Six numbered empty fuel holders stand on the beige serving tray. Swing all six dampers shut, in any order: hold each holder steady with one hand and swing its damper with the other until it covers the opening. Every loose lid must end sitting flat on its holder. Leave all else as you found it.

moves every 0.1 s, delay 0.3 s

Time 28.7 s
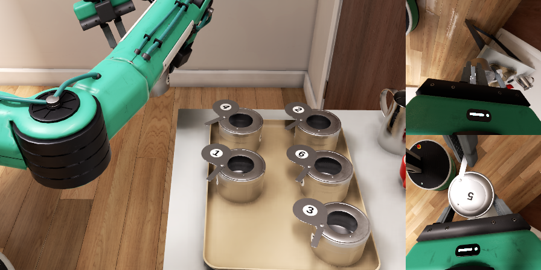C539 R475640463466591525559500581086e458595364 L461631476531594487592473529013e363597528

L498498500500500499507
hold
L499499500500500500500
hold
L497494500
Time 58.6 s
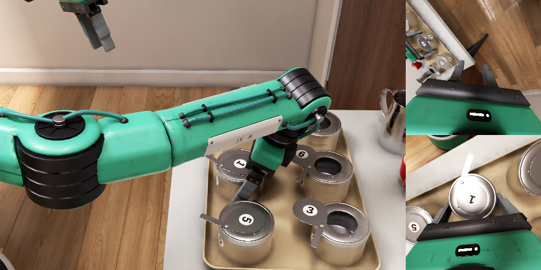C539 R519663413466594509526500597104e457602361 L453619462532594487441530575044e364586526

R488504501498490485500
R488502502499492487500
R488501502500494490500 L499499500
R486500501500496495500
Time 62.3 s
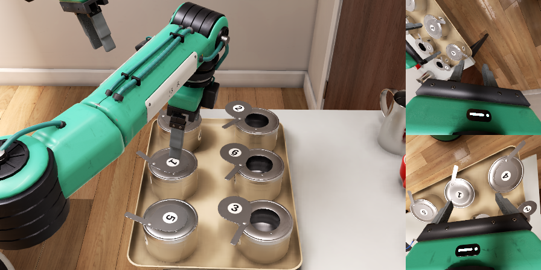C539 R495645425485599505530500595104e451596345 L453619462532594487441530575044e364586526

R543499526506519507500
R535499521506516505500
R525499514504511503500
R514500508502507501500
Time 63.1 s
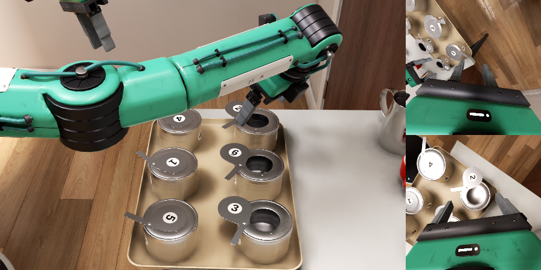C539 R529645444471591531574501567104e462597384 L453619462532594487441530575044e364586526

hold
R498508500501501500500
R498519499
R498529498
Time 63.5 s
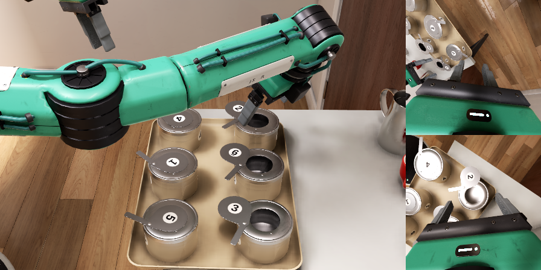C539 R530645444472591531574500567104e462597384 L453619462532594487441530575044e364586526

R498534499
R498528500
R498517500
R498506500
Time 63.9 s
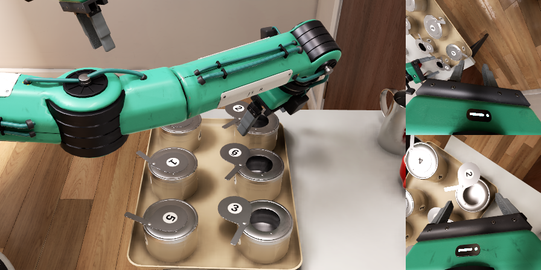C539 R530653444472590532575500566104e462601384 L453619462532594487441530575044e364586526

hold
R498498500
R498498500500500500474
hold
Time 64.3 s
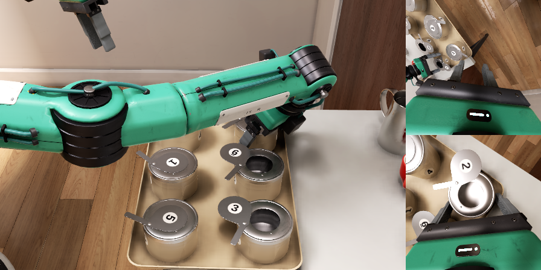C539 R530662444472590532575500566104e461606384 L453619462532594487441530575044e364586526

hold
hold
hold
R498498500500500500492
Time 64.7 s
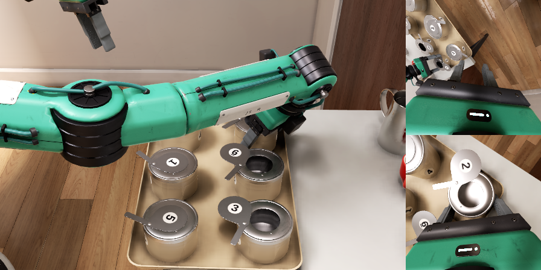C539 R530662444472590532575500566086e461606385 L453619462532594487441530575044e364586526

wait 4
R497498500
hold
hold
hold
R498490499e501492505
R498479499e500490503
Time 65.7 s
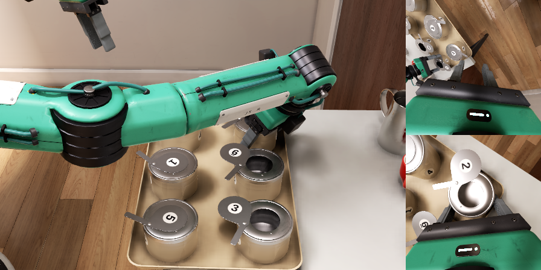C539 R530662444472590532575500566086e461606384 L453619462532594487441530575044e364586526

R498464500e500486503
R495456500
R483455504
R469463510
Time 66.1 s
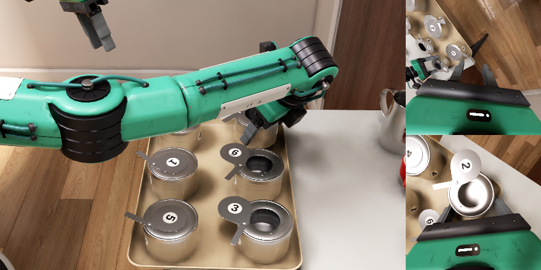C539 R530657444472590532575500566086e462603384 L453619462532594487441530575044e364586526

R456478514500501500500
R447492518
R443498520500501501500
R442499520501502501500e494500478
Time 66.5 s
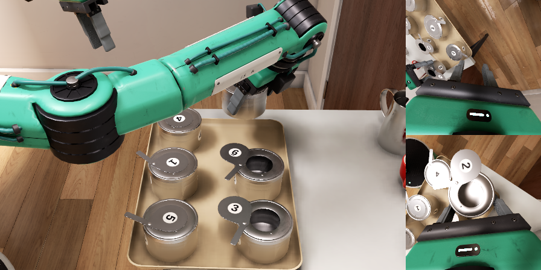C539 R521640447473591532575500566086e461596376 L453619461532594487441530575044e364586525

R443499520
R444499519501501501500
R450499517500501501500
R459499514500501501500
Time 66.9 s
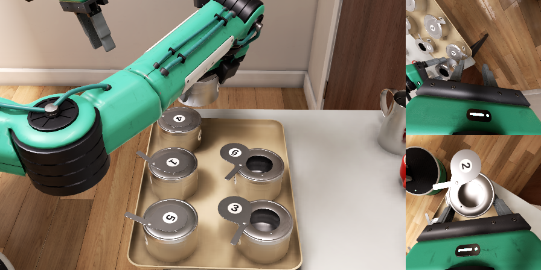C539 R497639455474591533577499564086e458597362 L453619462532594487441530575044e364586526

R471499510
R482499506
R491498503
R496498501
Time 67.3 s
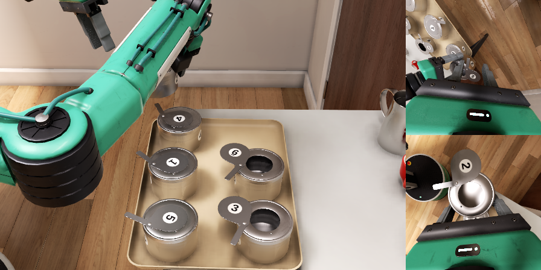C539 R477640462474591533578500563086e456597358 L453619462532594487441530575044e364586526

hold
hold
hold
hold
R499499500
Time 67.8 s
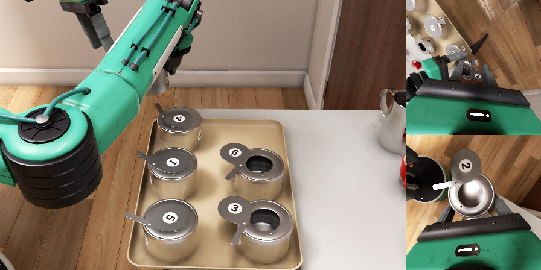C539 R474640463473591533578500563086e456597358 L453619462532594487441530575044e364586526

hold
R499499500
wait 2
L500506500500499500479
L503514499
L506521498
L507523498
L505520498e505508493
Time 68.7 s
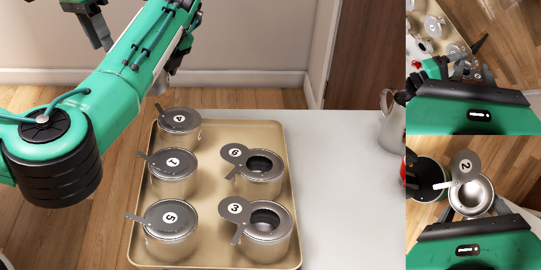C539 R474640463473591533578500563086e456597358 L454620462532594488440530574030e364587525

L502512498500500500490
L500505499
L499501500
L498499502502505499500
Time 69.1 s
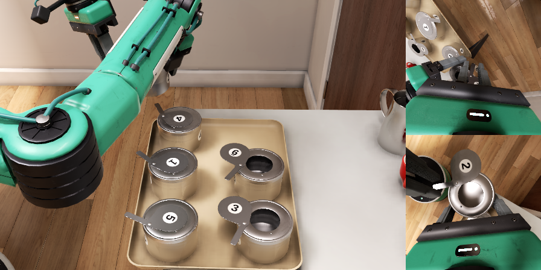C539 R475640463473591533578500563086e456597358 L457630461532594488440530574023e365591523

L496499503504512499500
L495499505507519498500
L495499506509525497500
L495499507509528496500
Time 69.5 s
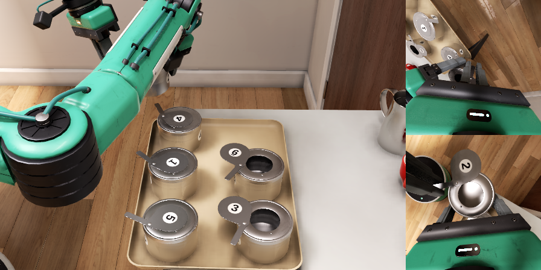C539 R475640463473591533578500563086e456597358 L457632461532594488442529576013e365592523

L496499509509528496500
L496499510509528496500
L497499509509529497500e496496505
Re502502502 L498499510510528497500e498497503
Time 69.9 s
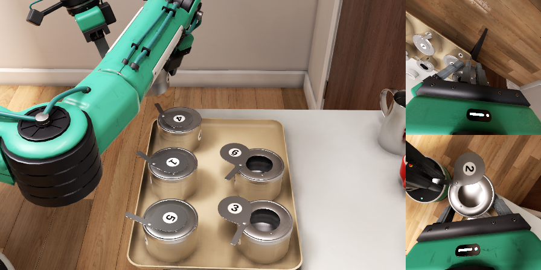C539 R475640463473591533578500563086e456597358 L456632463532594488474521594013e364592526

R499498500 L499499511510528496500e499501503
L500499510509529496500e499501503
L501500510510529496497e500501501
L502498510510528496509e499499501
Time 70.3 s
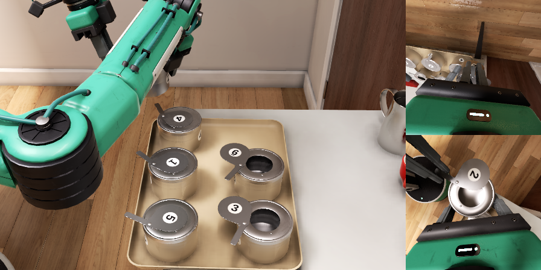C539 R474640463473591533578500563086e456598358 L455632468532594488518507598013e363591529

L503499509509528496500e501498499
L505498509509528497500
L505498508510528496500
L505498506509527496500
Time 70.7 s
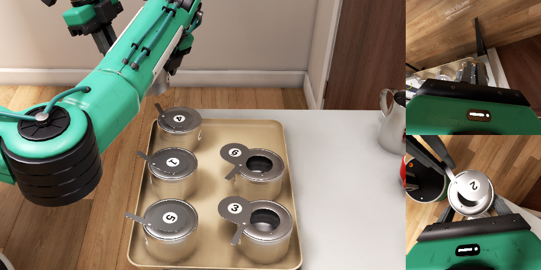C539 R474640463473591533578500563086e456597358 L456632472532594488558491581012e362591531

L506498506508525497500
L504498504506519497500
L502499502504511498500
L500499501502505499500
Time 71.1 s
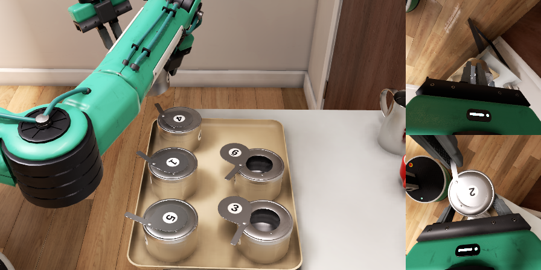C539 R475640463473591533578500563086e456597358 L459632476532594488585478548012e362590530

hold
hold
L499499500500500500508
hold
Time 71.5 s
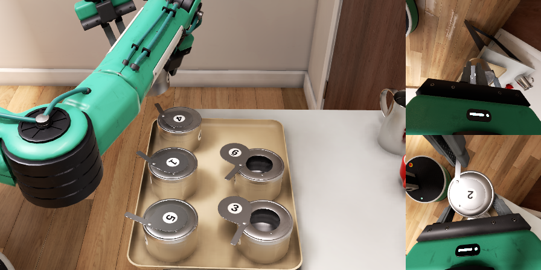C539 R475640463473591533578500563086e456597358 L461632477532594488592473529012e362591529

hold
hold
L497497500
L495490501
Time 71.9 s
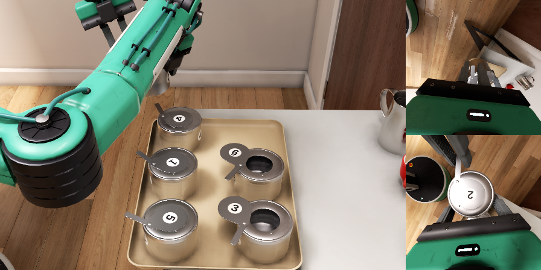C539 R475640463473591533578500563086e456597358 L461632477531594488592473528020e362591529

L493482502500499500500
L489474502500494501500e498483501
R500498500 L487470501499488503504
R507498497 L490479498498479506500
R517498493 L494493494497473508507
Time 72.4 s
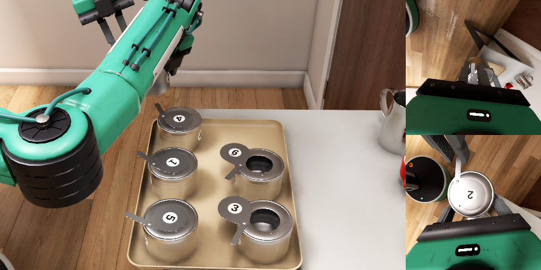C539 R475640463473591533578500563086e456597358 L460628477532594488592473529020e362589530

R533499488 L496500492496471508500
R546499483500499500500e503498509 L496500492495470507503e506495485
R553498481500498500500e505497515 L495499492494470506500
R555497480e506499520 L495498491493470505503
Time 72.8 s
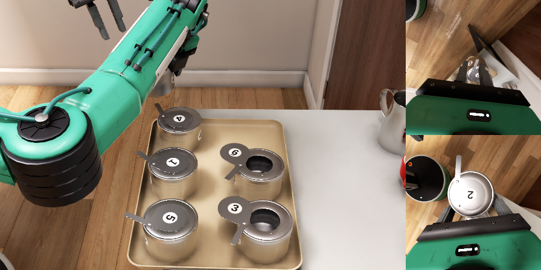C539 R479640462473591533578500563086e456597358 L456620476526596494581481555027e362582527

R556499480500499499500e507500525 L495499491492470505500
R557500480500499499500e508499533 L496499490492470504500
R554503481500499499500 L497499491492470503500
R548508483500499499500 L496499491491471502505
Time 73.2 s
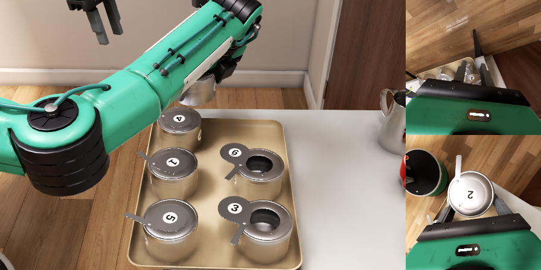C539 R501640454472590533577501564086e458597363 L455620472519598495549495587033e364580522

R532522488499499499500 L496499491491471500500
R514535495 L497499491491470499503
R503538498 L498498490491470499500
R499535499500500499500 L498498490492471498500e498499503
